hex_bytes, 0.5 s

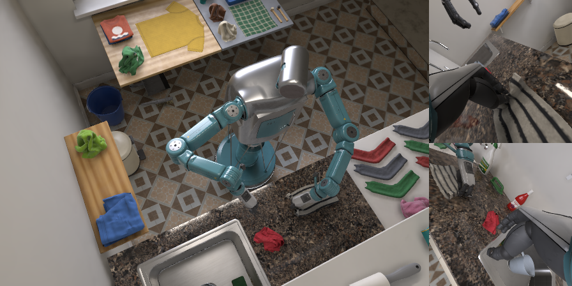R 186 1436 333, 0 100 0, 72 0 -69, 51, tips 15 14 124, 21 80 126, 4 80 125. L 441 1584 366, -7 100 -4, 91 8 40, 0, tips 15 -36 124, 22 -49 125, 4 -48 125. Base. Camera 2539, 3 92 40, 100 -3 0

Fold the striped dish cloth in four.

8008008008008008007638008008008008008008008008008038277AF840818800FFF800800800800800800800800800800800800
